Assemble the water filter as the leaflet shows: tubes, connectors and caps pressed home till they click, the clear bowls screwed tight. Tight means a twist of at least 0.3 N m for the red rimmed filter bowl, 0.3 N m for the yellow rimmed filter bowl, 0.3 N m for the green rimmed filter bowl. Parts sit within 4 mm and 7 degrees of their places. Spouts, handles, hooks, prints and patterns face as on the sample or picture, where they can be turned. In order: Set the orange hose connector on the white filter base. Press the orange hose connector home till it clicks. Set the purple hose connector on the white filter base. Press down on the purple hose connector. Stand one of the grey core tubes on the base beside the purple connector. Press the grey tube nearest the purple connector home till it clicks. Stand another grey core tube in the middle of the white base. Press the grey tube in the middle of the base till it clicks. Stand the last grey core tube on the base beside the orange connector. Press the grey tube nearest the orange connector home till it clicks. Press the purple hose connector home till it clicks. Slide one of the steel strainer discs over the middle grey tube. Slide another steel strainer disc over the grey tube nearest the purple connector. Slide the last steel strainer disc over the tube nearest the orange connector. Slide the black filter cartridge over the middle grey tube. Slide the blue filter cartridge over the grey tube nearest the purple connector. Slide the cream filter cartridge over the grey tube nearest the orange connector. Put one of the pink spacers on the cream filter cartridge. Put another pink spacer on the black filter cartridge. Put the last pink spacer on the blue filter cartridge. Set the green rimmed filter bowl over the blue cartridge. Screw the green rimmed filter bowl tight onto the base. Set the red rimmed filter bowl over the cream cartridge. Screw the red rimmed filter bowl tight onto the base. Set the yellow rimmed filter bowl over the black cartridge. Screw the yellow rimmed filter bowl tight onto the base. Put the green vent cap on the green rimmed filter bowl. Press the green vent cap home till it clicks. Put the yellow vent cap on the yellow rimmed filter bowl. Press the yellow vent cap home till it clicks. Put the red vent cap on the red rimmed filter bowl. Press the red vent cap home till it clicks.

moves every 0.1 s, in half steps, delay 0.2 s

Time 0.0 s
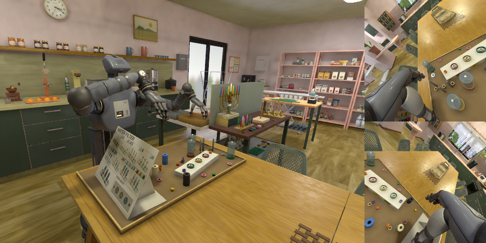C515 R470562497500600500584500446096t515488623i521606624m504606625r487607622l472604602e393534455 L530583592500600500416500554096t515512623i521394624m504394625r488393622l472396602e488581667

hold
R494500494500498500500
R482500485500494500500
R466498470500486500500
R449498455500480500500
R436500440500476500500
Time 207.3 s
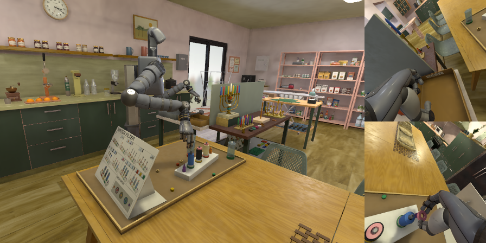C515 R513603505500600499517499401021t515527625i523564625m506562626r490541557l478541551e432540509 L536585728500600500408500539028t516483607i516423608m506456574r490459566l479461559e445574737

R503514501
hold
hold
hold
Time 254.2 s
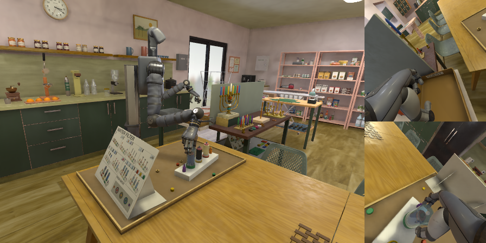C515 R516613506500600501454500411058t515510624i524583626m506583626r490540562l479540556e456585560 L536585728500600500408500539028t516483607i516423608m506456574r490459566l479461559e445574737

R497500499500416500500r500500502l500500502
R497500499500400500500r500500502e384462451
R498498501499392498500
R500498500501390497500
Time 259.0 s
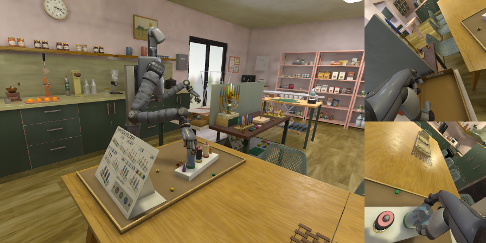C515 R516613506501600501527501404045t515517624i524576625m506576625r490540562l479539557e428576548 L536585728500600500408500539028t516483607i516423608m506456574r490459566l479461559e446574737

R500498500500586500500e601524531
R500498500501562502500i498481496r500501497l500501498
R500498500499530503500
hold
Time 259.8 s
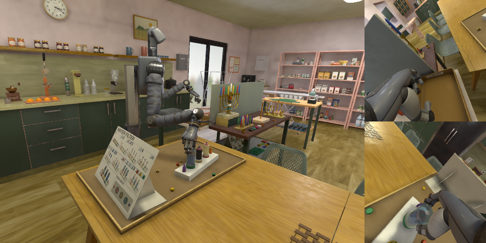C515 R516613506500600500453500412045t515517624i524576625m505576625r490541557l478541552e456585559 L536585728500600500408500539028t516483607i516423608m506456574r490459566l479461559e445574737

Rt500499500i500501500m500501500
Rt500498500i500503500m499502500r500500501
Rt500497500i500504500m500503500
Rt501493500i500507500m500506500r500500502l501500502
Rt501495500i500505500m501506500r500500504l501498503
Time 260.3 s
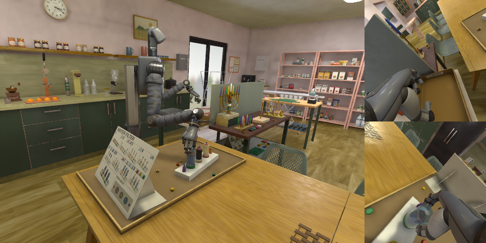C515 R516613506500600500453500412050t514514624i524579625m505578626r490540558l478540553e456585559 L536585728500600500408500539028t516483607i516423608m506456574r490459566l479461559e445574737

Rt500498500i500501500m501503500r500499504l501498503
R500500500500490500500t500501500r500498503l501498503
R500500500500468500500r500500502l500500502
R500500500500444500500t500501500r500500502l500500502
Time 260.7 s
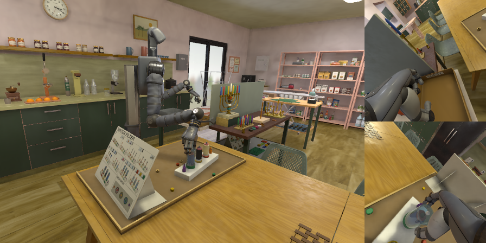C515 R516613506500600500454500411060t515509625i524584625m506584626r490540562l479539556e456585559 L536585728500600500408500539028t516483607i516423608m506456574r490459566l479461559e445574737

R497500499500426500500e412478468
R497500499499414498500r500500502l500500502
R499498498501408497500
R500498500502408499500e404444441
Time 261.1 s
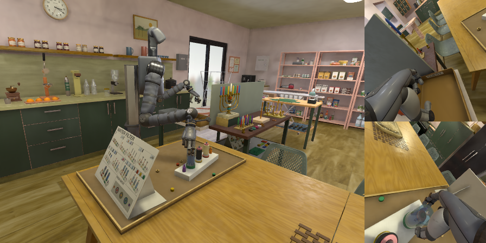C515 R516613506499600500496500400058t515510625i524583625m506584626r490539564l479538558e444583555 L536585728500600500408500539028t516483607i516423608m506456574r490459566l479461559e445574737

R500500500500408500500r500501501
R500500500499408498500
R500500500501408497500
R499498498501416497500t500505500i500495500m501495500e458396409
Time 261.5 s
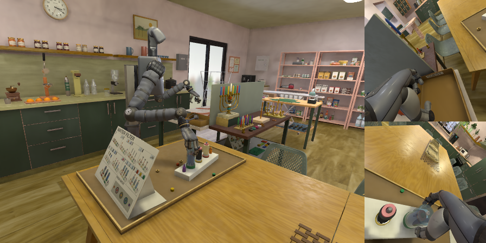C515 R516613506499600500560501420058t515510625i524583625m506584626r490540565l478538559e424572543 L536585728500600500408500539028t516483607i516423608m506456574r490459566l479461559e445574736

R499498498501430497500
R501498497501452497500i500495500m500494500e493440451
R501498497502478499500t500504500i500499500m500494499
R500500500500504500500t500504500m500494500e500522517
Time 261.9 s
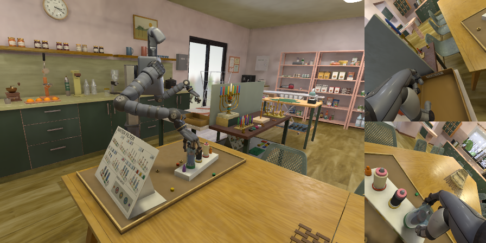C515 R516613506500600500594500465051t515514625i524579626m507580626r490540566l478538559e415552526 L536585728500600500408500539028t516483607i516423608m506456574r490459566l479461559e445574737

R499500503500532500500i500497500m500497499e502560552
R499500503500552500500t501518497i499490499m500491498r500500498l501501498
R500500500500560500500t503532492i498484497m499484495r500500497
R500500500500550500500t504536489i498481496m499481493l501501497
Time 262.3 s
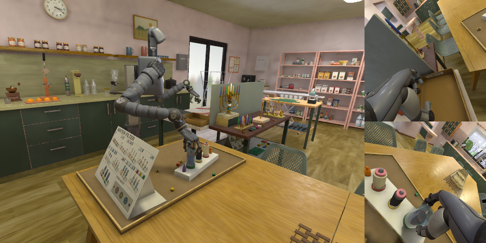C515 R516613506500600501590500456048t514515625i524578626m507578626r490540566l478538559e415555528 L536585728500600500408500539028t516483607i516423608m506456574r490459566l479461559e445574737

R500500500500528500500t505537488i498479495m499479492r500500497
Rm500479493r500500497l500500498
Rl500500498
Rr500500497l500500498
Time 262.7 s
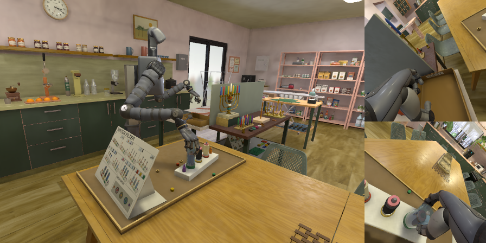C515 R516613506500600501574500432044t514517624i524577625m506576625r491540562l479540556e419566539 L536585728500600500408500539028t516483607i516423608m506456574r490459566l479461559e445574737

R501498502498506501500
R501498502498522501500r499501497l500501498
R501500502500542500500
R501500502500558500500
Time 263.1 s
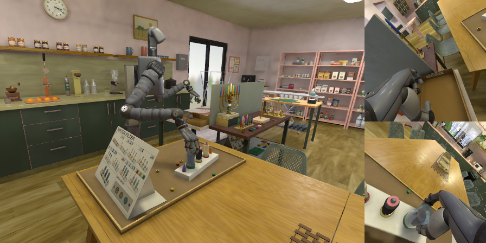C515 R516613506500600500573500431044t515517624i524577625m507576625r491540559l479540554e419567540 L536585728500600500408500539028t516483607i516423608m506456574r490459566l479461559e445574736

R501500502500560500500r500501498l500501498
R501500502500554500500e551536535
R501500502500538500500
R500498500500518500500r500502499
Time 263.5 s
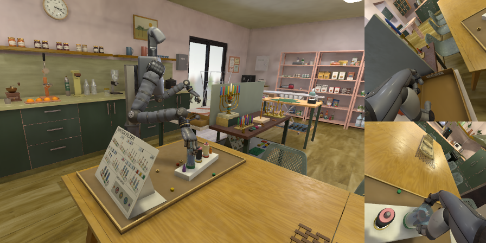C515 R516613506500600500539500408044t514517624i524577625m507576625r490541557l478541552e428576550 L536585728500600500408500539028t516483607i516423608m506456574r490459566l479461559e445574736

hold
hold
hold
hold
hold
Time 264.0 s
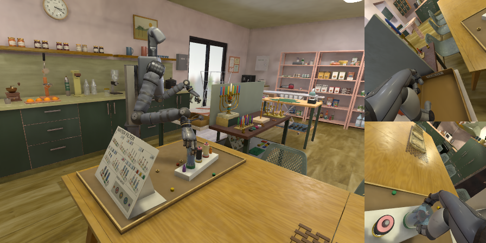C515 R516613506500600500528500404044t514517624i524576625m507576625r490543556l478541551e432579552 L536585728500600500408500539028t516483607i516423608m506456574r490459566l479461559e445574737

R503498501
Rt506537488
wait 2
R503498501500526500500
R503498501500550500500
R503498501500560500500
R503498501501556502500
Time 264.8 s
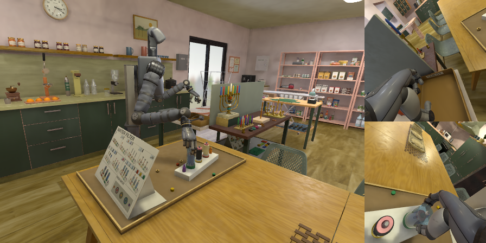C515 R516613506500600501521500402044t515517624i524576625m507576625r490543556l478541551e435580554 L535585728500600500408500539028t516483607i516423608m506456574r490459566l479461559e445574737

R503498501500536500500
R501498502498514501500
hold
Rt509538488m498480493
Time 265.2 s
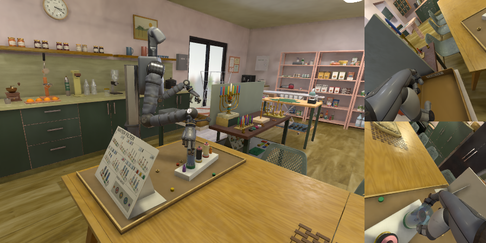C515 R516613506500600501485501401044t513517624i524576625m507576625r490543556l478541551e447585560 L536585728500600500408500539028t516483607i516423608m506456574r490459566l479461559e445574737

R501498502500506500500
R500498500500526500500e529504504
R500498500500544500500
R501498502500534500500
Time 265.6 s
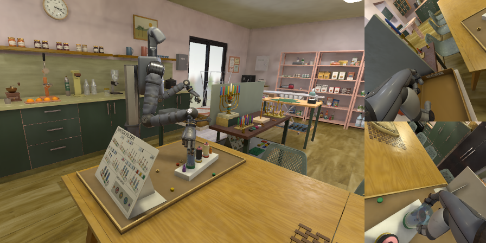C515 R516613506500600500483500401044t514517624i524576625m506576626r490543556l478541551e447585560 L536585728500600500408500539028t516483607i516423608m506456574r490459566l479461559e445574737

hold
R501498502500504500500
hold
Rt508529492i498485497m500484495
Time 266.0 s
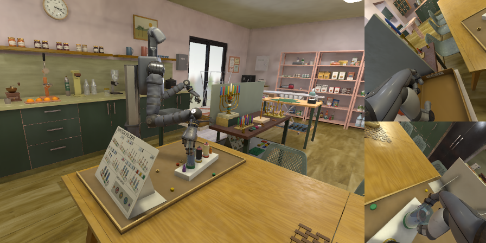C515 R516613506500600500463500407044t513517624i524576625m506576626r490543556l478541551e454586562 L536585728500600500408500539028t516483607i516423608m506456574r490459566l479461559e445574737

Rt503510499i499495500m500495499
Rt500499500i500501500m500501500
Rt500498500i500502500m499502500
R500498500t500497500i500503500m499503500
Rt501496500i500503500m500503500
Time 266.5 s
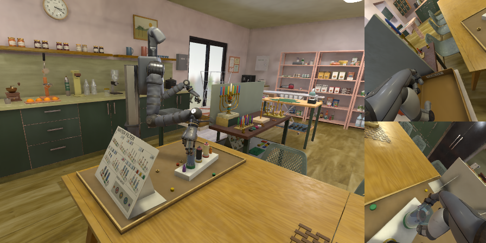C515 R516613506500600500463500407048t513515624i524578626m506578626r490543556l478541551e454586562 L536585728500600500408500539028t516483607i516423608m506456574r490459566l479461559e445574737

Rt501493500i500507500m500506500r500498504l500499504
Rt502496500i500504500m501503500l500499503
Ri499501500r500498507l501498506
Rt501501500r500500504l500500503
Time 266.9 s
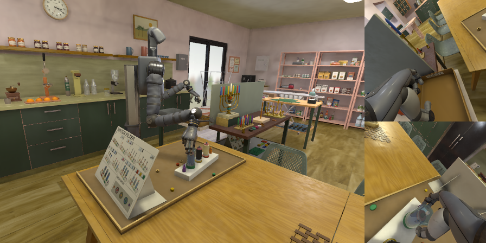C515 R516613506500600500463500407055t513511624i524582626m506582626r490543556l478541551e455586562 L536585728500600500408500539028t516483607i516423608m506456574r490459566l479461559e445574737

R500500500500498500500r500500503l500500503
R500500500500482500500r500500502l500500502
R500500500500460500500m500500499r500500502
R498500501500442500500r500500502e428486473
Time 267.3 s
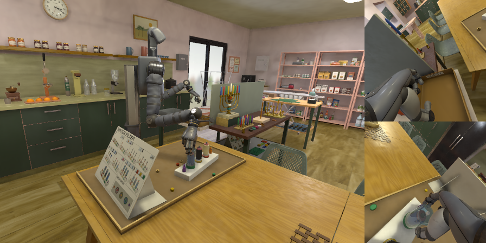C515 R517613506500600500464500407058t515510624i523583626m506583626r490541563l478540557e454586562 L536585728500600500408500539028t516483607i516423608m506456574r490459566l479461559e445574737

R497500499500430500500r500500502l501500501
R497500499500424500500
R498498501502424499500t500504500i500496500m500496500r500499501l501499501
R500498500501434497500t500505500m500495500
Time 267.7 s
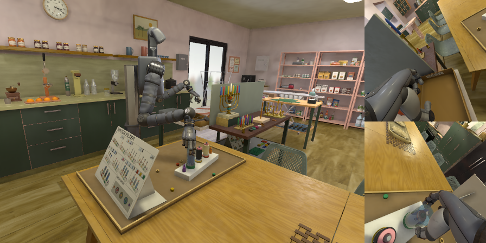C515 R516613506499600500508500400058t515510624i523583626m506583625r490541565l479540559e441583557 L536585728500600500408500539028t516483607i516423608m506456574r490459566l479461559e446574737

R500498500499450498500t500505500i500496500e446462462
R500500500499472498500t500504500i500495500m500495500
R500500500500494500500t500504500i500495500m500495500
R500500500500524500500t500501500i500499500m500500501
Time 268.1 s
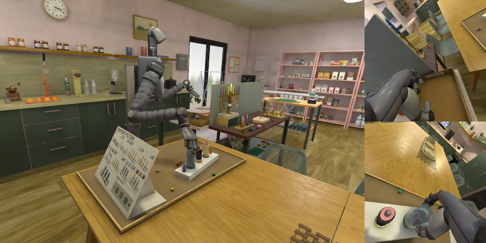C515 R516613506500600500547500412050t515514624i523579626m506579625r490540566l479539559e427576548 L536585728500600500408500539028t516483607i516423608m506456574r490459566l479461559e445574737

R501500502500544500500t501514498i500494499m500495499r500500499l500501499
R501500502500534500500t503528493i499487497m499488496r500500497l500500498
R500500500500514500500t506537489i498482496m499482494l501500497
Rt509535489r500500497l501500497
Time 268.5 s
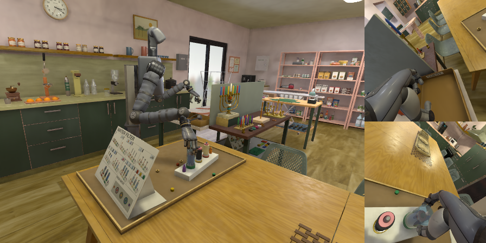C515 R517613506500600500533500406047t512516624i524577626m507578626r490540565l479539559e430578551 L536585728500600500408500539028t516483607i516423608m506456574r490459566l479461559e445574736

Rt510537489i497481496m499480494r500500497
R499498498500506500500r500500497l500500498
R499500498500528500500t511537489r500500497l500500498
R497500499500548500500
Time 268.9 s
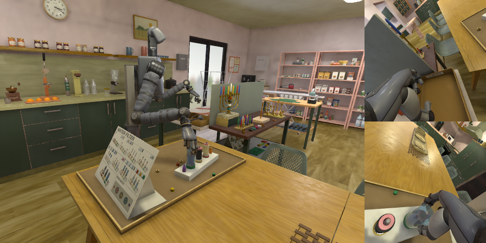C515 R516613506500600500531500405044t511518624i524576625m506578625r490540562l479539556e432579552 L536585728500600500408500539028t516483607i516423608m506456574r490459566l479461559e445574736

R498500501501538502500t512538488r500501497l500501498
hold
Rt518538488m498479493l500501498
R494500500500504500500t519538488r499501498
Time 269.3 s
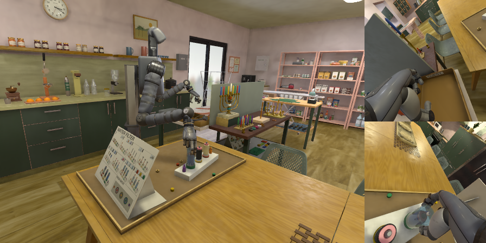C515 R517613506500600501509501400044t506518624i525575625m507578625r491540559l479540553e439582556 L536586728500600500408500539028t516483607i516423608m506456574r490459566l479461559e445574736

R494500500500502500500t515529493i497487497m498484495r499501499
R496498501500490500500t505510499i499496499m499494499r500500501
R498498501501478502500t499499500i500501500m500501500l500500501e473488480
R498498501500482500500t499498500i500502500m500502500
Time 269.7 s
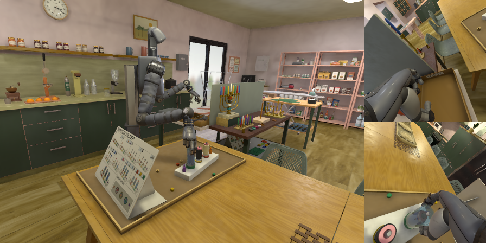C515 R517613506501600500511500401044t507518624i525575625m507578625r490541557l479540552e439582557 L536585728500600500408500539028t516483607i516423608m506456574r490459566l479461559e445574736

R498498501500490500500t499497500i500503500m500503500
R500500500500484500500t499497499i500503500m500504500
R500500500500468500500t503491500i499510500m500509500r500500502l501499502
R500500500500450500500t506493500i499507500m499505500r500499504l501498503
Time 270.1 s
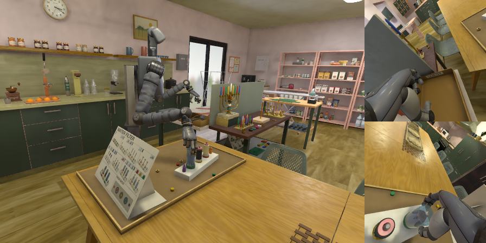C515 R517613506500600500522500402050t507515624i525578625m507580626r490541558l478540553e435580554 L536585728500600500408500539028t516483607i516423608m506456574r490459566l479461559e445574736

R500500500500440500500t506496501i499504500m499502500l500499505
R497498499500444500500t505499501
R499498498501456497500r500500502l500500503e459458457
R500500500501474497500t502501500r500500502
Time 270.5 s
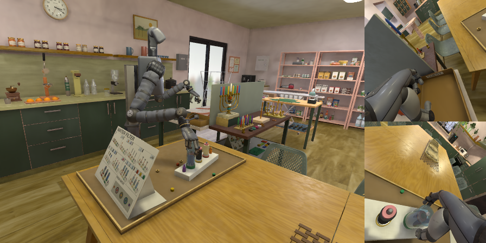C515 R517613506499600500557500418064t513507624i524586625m506587626r491540562l479539557e426575547 L536585728500600500408500539028t516483607i516423608m506456574r490459566l479461559e445574736

R501500502l500500502
Rr500500502l500500501
R500500500
Rr499500502
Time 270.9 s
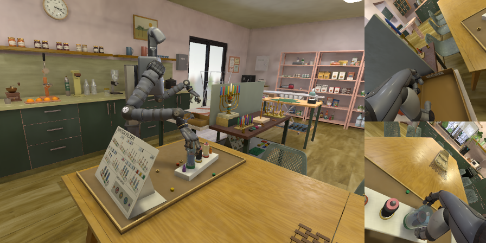C515 R517613506500600500569500428063t515508624i524585625m506586626r491540564l479539559e421569541 L536585728500600500408500539028t516483607i516423608m506456574r490459566l479461559e445574737

hold
R499502498
hold
hold
hold
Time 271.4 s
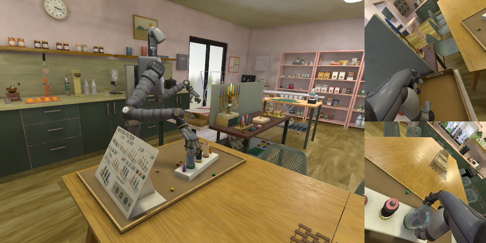C515 R517613506500600500569500428062t515508624i524585625m506586626r490540566l478539559e421569541 L536585728500600500408500539028t516483607i516423608m506456574r490459566l479461559e445574737

R498486501
R498470501
R500448500
R502436506500496500500t500498500i500502500m500501500
R503452525500486500500
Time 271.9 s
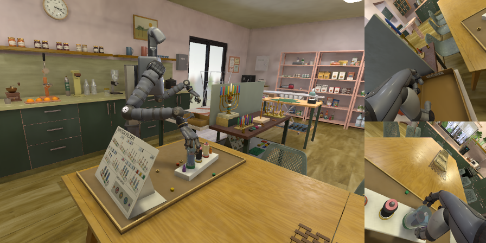C515 R516610506500600500569500427062t515508624i524585625m506586626r490540566l478539559e421568541 L536585728500600500408500539028t516483607i516423608m506456574r490459566l479461559e445574737

R503480548501474502500
R502498563500466500500
R504506569500462500500
R502510570500462500500
